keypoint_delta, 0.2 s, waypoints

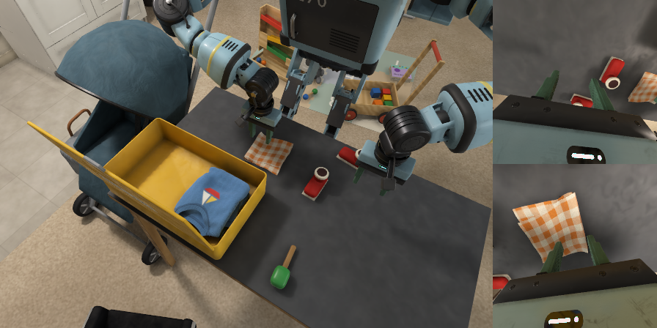R 46 758 630, 2 100 -1, -86 2 51, 46. L 312 664 396, 0 100 -1, -85 0 52, 58. Base. Camera 806, 0 82 57, 100 0 0

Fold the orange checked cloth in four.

R486502494497499500506501497 L500500500500501500500501500 B500500500
